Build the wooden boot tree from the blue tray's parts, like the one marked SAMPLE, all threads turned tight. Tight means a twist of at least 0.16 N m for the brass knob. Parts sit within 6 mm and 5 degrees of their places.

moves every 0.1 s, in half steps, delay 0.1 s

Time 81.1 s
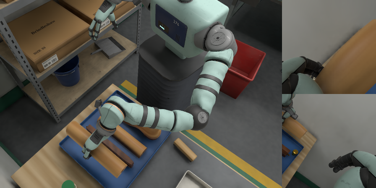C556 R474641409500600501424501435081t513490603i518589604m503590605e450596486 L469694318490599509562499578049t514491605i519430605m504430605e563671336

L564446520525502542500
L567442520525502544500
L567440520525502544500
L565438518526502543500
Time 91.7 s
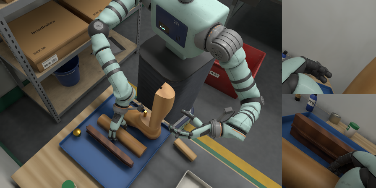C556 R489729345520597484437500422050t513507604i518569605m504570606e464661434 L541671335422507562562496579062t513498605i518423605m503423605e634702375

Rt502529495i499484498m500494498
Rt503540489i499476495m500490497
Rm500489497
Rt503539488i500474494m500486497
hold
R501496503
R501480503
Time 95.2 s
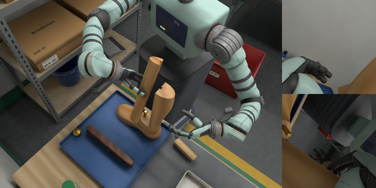C556 R513656356580531449540536584048t514509605i519569605m503570605e467646429 L541671335422507562562496579062t513498605i518423605m503423605e634701375

R513498499536522466500
R510496502529522472500
R507494505522522479500
R503494507515516486500t501539488i498473494m501486497
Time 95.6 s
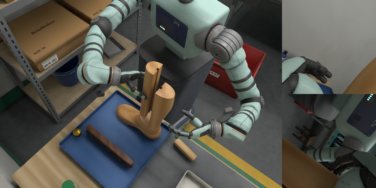C556 R515656355577526442559505581048t515509605i519569605m503570605e466657431 L541671335422507562562496579062t513498605i518423605m503423605e634701375

R503494507508510491500
hold
hold
hold
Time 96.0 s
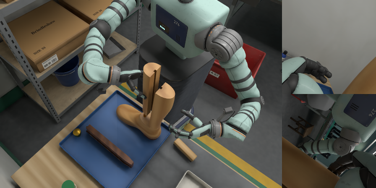C556 R515656355576526440562500578048t514509605i517569605m504570605e465659432 L541671335422507562562496579062t513498605i518423605m503423605e634701375

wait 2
R501498506
hold
R501498506
R501496506
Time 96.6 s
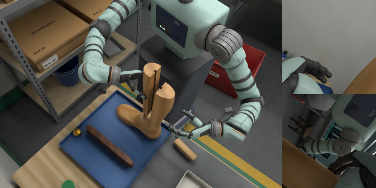C556 R515656355576526440562500578048t514509605i517569605m504570605e465660432 L541671335422507562562496579062t513498605i518423605m503423605e634701375

hold
Rt500539488
R501504506499500502500
R500514507499500504500e504510501
R500518507498500506500
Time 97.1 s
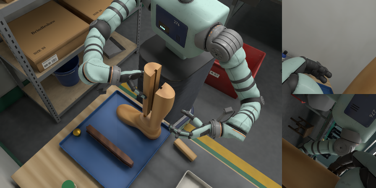C556 R515657355575526440562501578048t513509605i517569605m504570605e465661433 L541671335422507562562496579062t513498605i518423605m503423605e634701375

R501520506498500506500
R499522504
R499520504
R499522504
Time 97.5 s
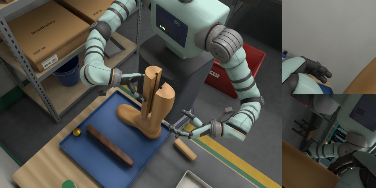C556 R515663356575528439562503578048t511510605i517569605m504570605e465663433 L541671335422507562562496579062t513498605i518423605m503423605e634701375

R499534502
R497542501t509538488
R498542499t512538489
R502526501t505518493i501487496m499488498
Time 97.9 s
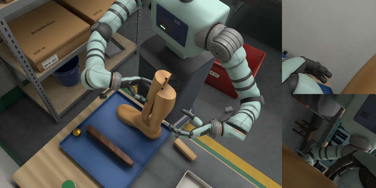C556 R515670356575528440562503578002t512539598i516548601m504559603e466667434 L541671335422507562562496579062t513498605i518423605m503423605e634701375

R502514504t500477508i501513504m499503503
Ri501513504
R501498506
R501498503t499486503
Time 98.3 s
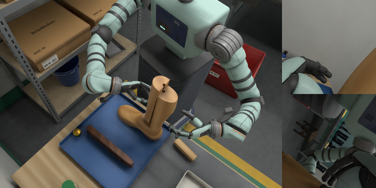C556 R515673356574528439562503578021t513525603i518558605m503559605e466668435 L541671335422507562562496579062t513498605i518423605m503423605e634701375

Rt500495501
Rt500499500
hold
Rt500499500i500503500m500503500
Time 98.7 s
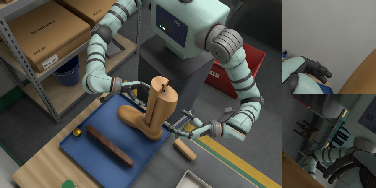C556 R515673356574528440562503578031t513517605i518560606m503560605e466668434 L541671335422507562562496579062t513498605i518423605m503423605e634701375

R501496503501500498500t500497500
R499496502i500503500m500503500
R498498499501500498500t500496500i500504500m500504500
R502498497503500499500i500502500m500503500
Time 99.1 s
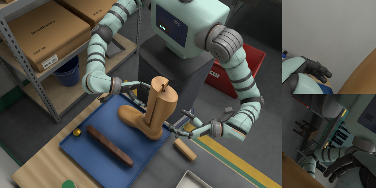C556 R515673355575528440562502578037t513515605i518564606m503564606e467667434 L541671335422507562562496579062t513498605i518423605m503423605e634701375

R505496496503500499500t500495500i500505500m500505500
R505496496501500498500t500498500i500502500m500502500
R505496496501502498500t500495500i500505500m500505500
R506498495503502499500t500497500i500502500m500502500
